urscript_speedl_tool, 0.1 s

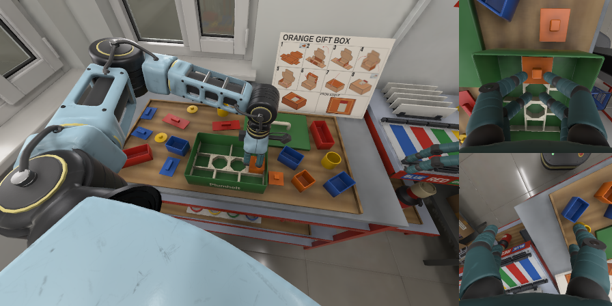R 481 344 168, 0 100 0, -84 0 54, 112, tips 19 -66 131, 19 66 131, -19 66 131, -19 -66 131. L 74 472 301, 0 100 1, -13 1 -99, 23, tips 18 20 130, 19 -20 131, -19 -13 129, -19 14 129. Base. Head 33 56. Camera 552, 0 83 56, 100 0 0

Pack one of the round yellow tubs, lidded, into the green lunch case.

speedl(in_tool([0.000, -0.004, 0.001, 0.00, 0.00, 0.00]), a=5) # right
rq_move(0) # right
set_thumb([0.000, 0.000, 0.000]) # right
set_index([0.000, 0.000, 0.000]) # right
set_middle([0.000, 0.000, 0.000]) # right
set_ring([0.000, 0.000, 0.000]) # right
speedl(in_tool([-0.125, -0.141, -0.062, 0.00, -0.02, -0.87]), a=5) # left
rq_move(195) # left
set_thumb([0.000, -0.002, 0.010]) # left
set_index([0.000, 0.000, 0.000]) # left
set_middle([0.000, 0.000, 0.000]) # left
set_ring([0.000, 0.020, 0.008]) # left
set_base([0.000, 0.000, 0.00])
set_head([0.00, 0.00])
